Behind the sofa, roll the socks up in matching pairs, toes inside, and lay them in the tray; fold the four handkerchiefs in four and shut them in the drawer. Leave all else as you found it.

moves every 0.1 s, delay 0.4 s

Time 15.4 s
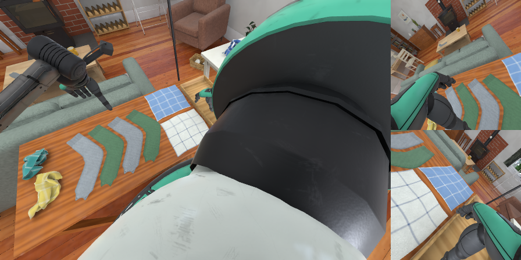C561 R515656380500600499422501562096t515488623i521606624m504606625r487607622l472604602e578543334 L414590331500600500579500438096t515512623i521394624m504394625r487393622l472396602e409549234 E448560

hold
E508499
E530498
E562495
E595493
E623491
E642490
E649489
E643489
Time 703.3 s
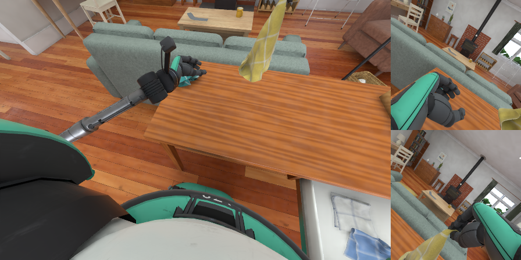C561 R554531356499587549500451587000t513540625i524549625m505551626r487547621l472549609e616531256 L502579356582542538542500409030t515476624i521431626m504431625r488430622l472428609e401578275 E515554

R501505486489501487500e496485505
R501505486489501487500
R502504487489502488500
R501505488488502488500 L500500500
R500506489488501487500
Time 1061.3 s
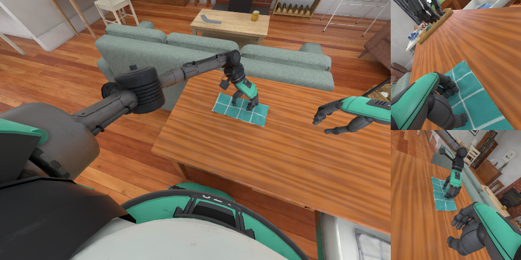C561 R598593302490599506448490585023t515528624i521566626m504566626r488566621l473568610e626520201 L551623348500600501408500539048t515486624i521424625m504424625r488425621l472422609e467558309 E515554

Lt500495500i500504501m500504501r500505500l500505500
L499504500t500494500m500504500r500505500l500505500
Lt500494500i500504500m500505500r500505500l500505500
L499505500t500495500i500506500m500505500r500505500l500506500
Lt500495500i500506500m500505500r500505500l500506500
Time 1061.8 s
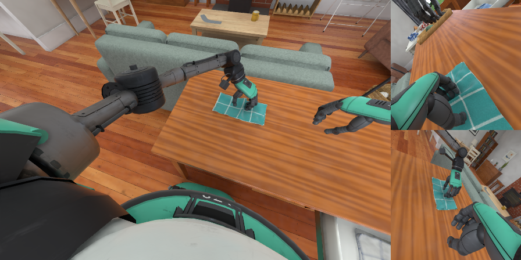C561 R598593302490599506448490585023t515528624i521566626m504566626r488566621l473568610e626520201 L551623348500600501408500540040t515483624i521428625m504429625r488432621l472428609e467558309 E515554

Lt500494500i500506500m500505500r500505500l501506500
Lt500494500i500507500m500505500r500505500l501506500
Lt500494500i500507500m500505500r500505500l500506500
Lt500494500i500507500m500505500r500505500l500506500
Lt501494500i500507499m500505500r500505500l500506500
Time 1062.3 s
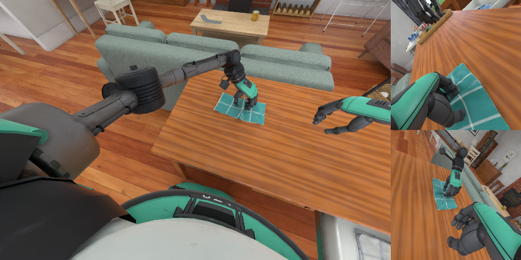C561 R598593302490599506448490585023t515528624i521566626m504566626r488566621l473568610e625520201 L551623348501600500408501540027t515477625i521433626m504436625r488440621l472437610e467558309 E515554

Lt500494500i500508499m500505500r500505500l500506500
Lt500493500i500507500m500505500r500505500l500506500
L498504500t500493500m500505500r500505500
Lt500492499i500506499m500505500
Lt501492499i501507498m500505500
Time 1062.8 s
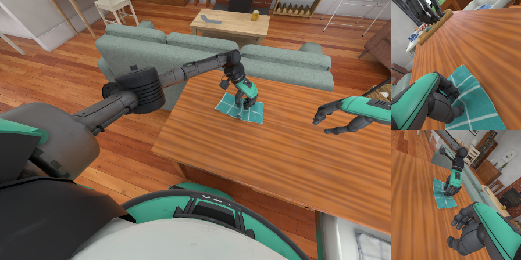C561 R598593302490599506448490585023t515528624i521566626m504566626r488566621l473568610e625520201 L551623348501600500408501540011t515469625i521442626m504444625r487447622l472446610e467559309 E515554

L499505500t501494499i500504499m500501499
Lt501485495i499507497m500503498
Lt503474490i498513495m500506496
Lt504468486i498517493m500509496
L500504500i499517493
hold
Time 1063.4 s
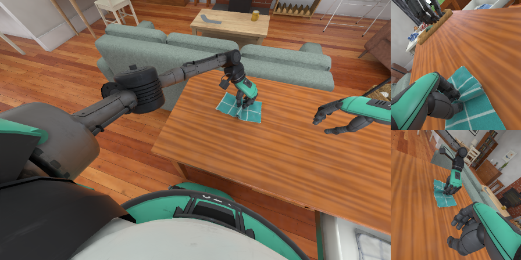C561 R598593302490599506448490585023t515528624i521566626m504566626r488566621l473568610e625520201 L551623348501600501408500540001t515465626i521448626m504449626r487453622l472451610e467558309 E515554

Lm502509496
Li499518492
hold
L499505500
hold
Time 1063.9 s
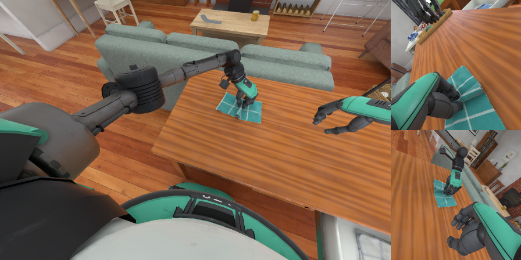C561 R598593302490599506448490585023t515528624i521566626m504566626r488566621l473568610e625520201 L551623348500600501408500540000t514463625i520448626m503449626r487453622l472451610e467558309 E515554

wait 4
L499504500
hold
hold
L499505500
hold
hold
L499498500t504471488i501517493
L498495500t504472489i501516494
L499492500499500500500t504473489m500508496
L499490499t503474489
L500488499i501515494
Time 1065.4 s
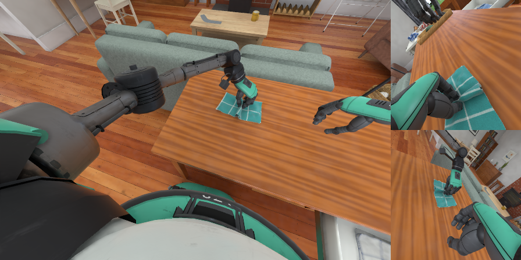C561 R598593302490599506448490585023t515528624i521566626m504566626r488566621l473568610e626520201 L551623348501600501408500540000t514463625i518448626m504449626r487453622l472451610e467558309 E515554

L500489500500500501500t504474490i501515494
L500493500
Lm502509496
hold
hold
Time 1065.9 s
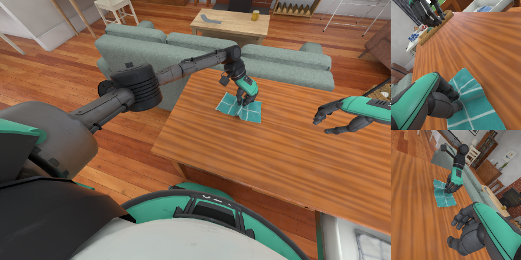C561 R598593302490599506448490585023t515528624i521566626m504566626r488566621l473568610e625520201 L550619348500600500408500540000t514463625i519448626m503449626r487453622l472451610e465557310 E515554

hold
hold
L501499499
hold
hold
L500500500
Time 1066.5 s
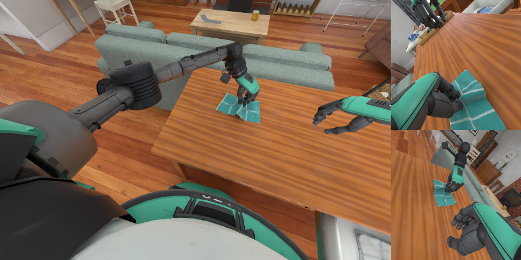C561 R598593302490599506448490585023t515528624i521566626m504566626r488566621l473568610e625520201 L550617348499600500408499540000t515462625i522448626m504449627r487453622l472451610e465556310 E515554

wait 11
Lt502475490
hold
hold
hold
hold
hold
hold
R503498495500498499500 L500491500
R505497490500497498500 L500483500
R506496488499496498500 L499479500500500499500
R507497487498495498500 L499479500
R508497487498495498500 L499479500
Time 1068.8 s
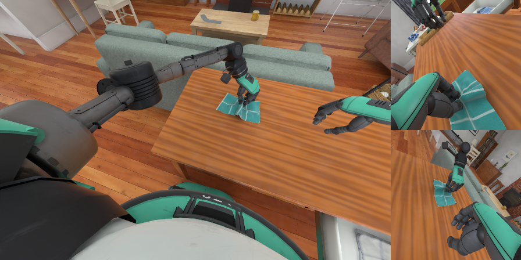C561 R598593302490599506448490585023t515528624i521566626m504566626r488566621l473568610e625520201 L550617348499600500408499540000t515462625i522448626m504449627r487453622l472451610e465556310 E515554

R508497487499495498500 L500479499
R508496486499495498500 L499480499
R508496484498495497500 L498479498e494489504
R509496483498495497500 L498480497
R509496484498495497500 L498480495500499500500
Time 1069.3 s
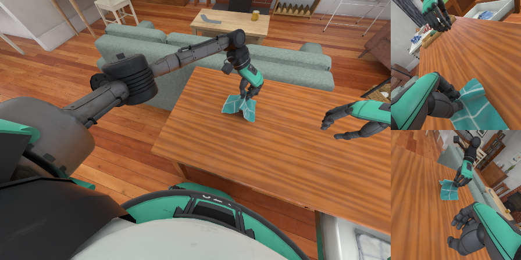C561 R601592296493600503442493581023t515528624i521566626m504566626r488566621l473568610e624515198 L550607348500600500408500540000t515462625i522448626m504449627r487453622l472451610e462553312 E515554

R510496484498494498500 L497481494500497500500
R510497483498494497500 L496481494500495500500
R509496483498494497500 L495482492499495500500
R508496484498494497500 L495484491499495500500
R506497490 L496490494
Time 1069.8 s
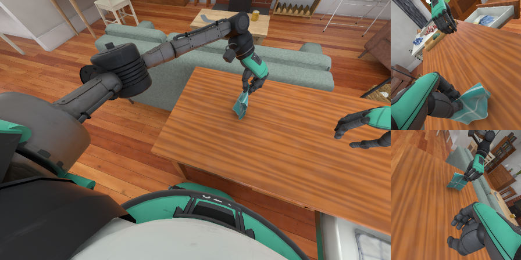C561 R606590288498600501434498575023t515528624i521566626m504566626r488566621l473568610e621509194 L550596346500600500408500539000t515462625i522448626m504449627r487453622l472451610e459549314 E515554

R503499496
L500500499
hold
hold
hold
